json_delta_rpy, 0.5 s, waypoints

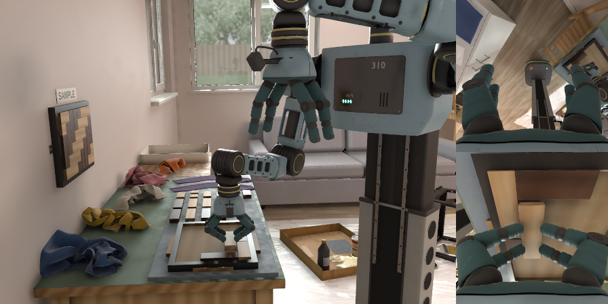R 417 -212 44, 0 0 -100, 77 -64 0, 20, tips 19 -18 108, 19 18 108, -19 18 108, -19 -18 108. L 560 109 396, 0 0 -100, 0 -100 0, 112, tips 19 66 131, 19 -66 131, -19 -66 131, -19 66 131. Camera 1074 537 491, -65 -74 -20, -75 66 -2

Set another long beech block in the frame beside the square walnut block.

{"right": {"position": {"x": -0.1, "y": 3.4, "z": -13.1}, "grip": 0.05, "thumb": {"thumb_x": 0.0, "thumb_y": 7.0, "thumb_z": -4.1}, "index": {"index_x": 0.0, "index_y": -11.0, "index_z": -8.0}, "middle": {"middle_x": 0.0, "middle_y": -10.0, "middle_z": -6.0}, "ring": {"ring_x": 0.0, "ring_y": 10.0, "ring_z": -6.0}}, "left": {"position": {"x": 0.1, "y": 0.1, "z": 0.0}, "rotation": {"roll": 0.0, "pitch": 0.0, "yaw": 0.1}}}
